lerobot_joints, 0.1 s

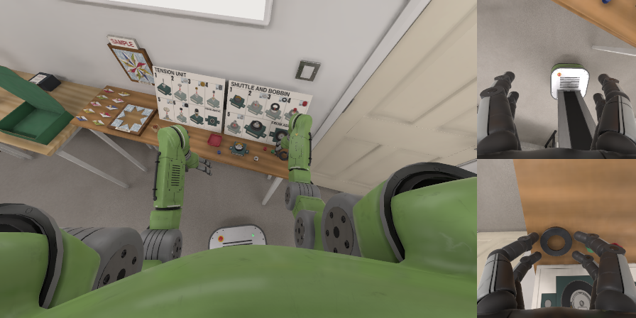R joints 15 5 28 68 136 125 53, 506 -309 877, -1 0 -100, 37 93 0, 54, tips 18 -35 147, 18 35 146, -18 34 146, -18 -34 146. L joints -6 -44 85 65 129 136 -136, 405 165 982, 0 0 -100, 0 -100 0, 126, tips 18 74 147, 18 -74 147, -18 -74 147, -18 74 147. Torso joints 816. Camera 97 -7 1644, 47 -5 -88, -10 -99 0
{"right_j1.pos": 14.6, "right_j2.pos": 4.7, "right_j3.pos": 27.6, "right_j4.pos": 67.8, "right_j5.pos": 136.0, "right_j6.pos": 124.9, "right_j7.pos": 53.4, "right_grip.pos": 42, "right_thumb_x.pos": 18.3, "right_thumb_y.pos": -34.6, "right_thumb_z.pos": 146.6, "right_index_x.pos": 18.4, "right_index_y.pos": 35.0, "right_index_z.pos": 146.2, "right_middle_x.pos": -18.4, "right_middle_y.pos": 34.4, "right_middle_z.pos": 146.3, "right_ring_x.pos": -18.4, "right_ring_y.pos": -34.4, "right_ring_z.pos": 146.3, "left_j1.pos": -5.7, "left_j2.pos": -43.8, "left_j3.pos": 85.4, "left_j4.pos": 65.4, "left_j5.pos": 128.7, "left_j6.pos": 136.4, "left_j7.pos": -135.7, "left_grip.pos": 100, "left_thumb_x.pos": 18.4, "left_thumb_y.pos": 74.0, "left_thumb_z.pos": 146.6, "left_index_x.pos": 18.4, "left_index_y.pos": -74.1, "left_index_z.pos": 146.5, "left_middle_x.pos": -18.4, "left_middle_y.pos": -74.1, "left_middle_z.pos": 146.5, "left_ring_x.pos": -18.4, "left_ring_y.pos": 74.1, "left_ring_z.pos": 146.5, "t1.pos": 816.0}

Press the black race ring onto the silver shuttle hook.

{"right_j1.pos": 14.6, "right_j2.pos": 4.8, "right_j3.pos": 26.7, "right_j4.pos": 67.7, "right_j5.pos": 137.0, "right_j6.pos": 123.3, "right_j7.pos": 54.4, "right_grip.pos": 43, "right_thumb_x.pos": 18.3, "right_thumb_y.pos": -35.1, "right_thumb_z.pos": 146.6, "right_index_x.pos": 18.4, "right_index_y.pos": 35.1, "right_index_z.pos": 146.1, "right_middle_x.pos": -18.4, "right_middle_y.pos": 34.7, "right_middle_z.pos": 146.3, "right_ring_x.pos": -18.4, "right_ring_y.pos": -34.7, "right_ring_z.pos": 146.3, "left_j1.pos": -5.7, "left_j2.pos": -43.8, "left_j3.pos": 85.4, "left_j4.pos": 65.4, "left_j5.pos": 128.7, "left_j6.pos": 136.4, "left_j7.pos": -135.7, "left_grip.pos": 100, "left_thumb_x.pos": 18.4, "left_thumb_y.pos": 74.0, "left_thumb_z.pos": 146.6, "left_index_x.pos": 18.4, "left_index_y.pos": -74.1, "left_index_z.pos": 146.5, "left_middle_x.pos": -18.4, "left_middle_y.pos": -74.1, "left_middle_z.pos": 146.5, "left_ring_x.pos": -18.4, "left_ring_y.pos": 74.1, "left_ring_z.pos": 146.5, "t1.pos": 816.0}
